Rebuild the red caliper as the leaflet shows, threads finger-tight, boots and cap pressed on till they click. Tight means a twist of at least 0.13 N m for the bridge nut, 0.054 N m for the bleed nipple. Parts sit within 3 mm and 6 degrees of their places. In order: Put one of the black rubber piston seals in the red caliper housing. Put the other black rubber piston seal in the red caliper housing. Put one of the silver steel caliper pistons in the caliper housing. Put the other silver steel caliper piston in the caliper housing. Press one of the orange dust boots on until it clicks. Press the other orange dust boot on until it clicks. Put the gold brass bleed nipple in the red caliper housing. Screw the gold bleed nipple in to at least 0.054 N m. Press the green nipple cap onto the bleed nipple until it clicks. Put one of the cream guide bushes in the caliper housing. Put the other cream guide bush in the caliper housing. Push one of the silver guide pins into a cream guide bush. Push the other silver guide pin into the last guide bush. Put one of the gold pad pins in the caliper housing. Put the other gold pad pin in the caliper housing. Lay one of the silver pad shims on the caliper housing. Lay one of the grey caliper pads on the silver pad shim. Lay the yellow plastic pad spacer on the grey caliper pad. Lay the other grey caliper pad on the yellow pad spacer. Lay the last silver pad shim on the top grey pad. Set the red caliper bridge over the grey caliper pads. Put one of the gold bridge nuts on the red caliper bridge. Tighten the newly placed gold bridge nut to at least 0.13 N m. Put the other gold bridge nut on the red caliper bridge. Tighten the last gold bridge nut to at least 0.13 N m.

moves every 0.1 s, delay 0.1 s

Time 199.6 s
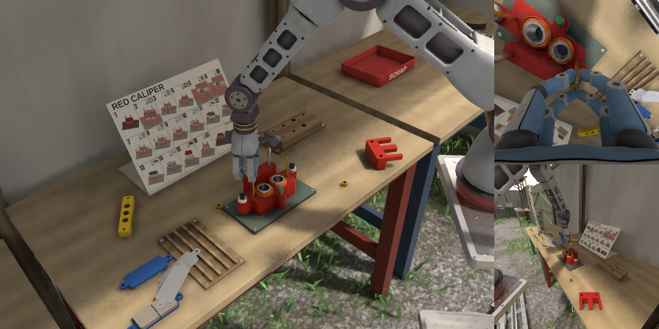C538 R489701498498600499480498402000t518493647i518509647m482505646r482494646e550568480

Rt500499500i500501500m500501500r500499500
hold
Ri500501500r500499500
Rt500499500i500501500m500500499
Rt500497500i500503500m500502500r500498500
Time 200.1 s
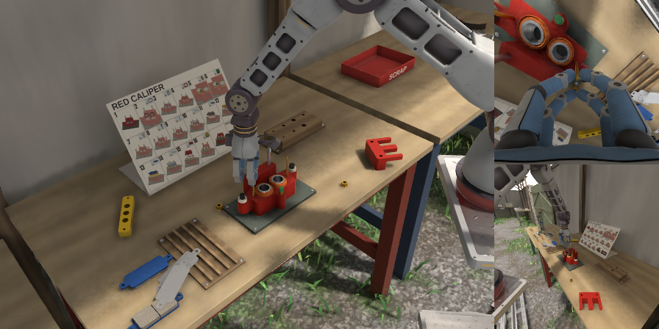C538 R489702498498600499480498402004t518491647i518512647m482507647r482492647e550568480

Rt500493499i500506499m500507500r500494500
Rt500493499i500506499m500508500r500492500
Ri500503500m500507500
Rt500498500
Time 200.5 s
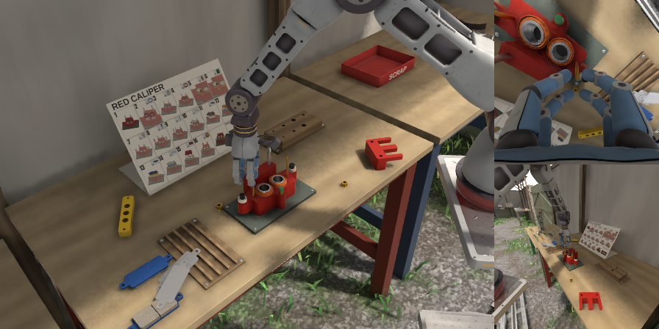C538 R489702498498600499480498402016t518485646i518517647m482513646r482487647e550568480

Ri500499500
hold
hold
R500490500
R500479500
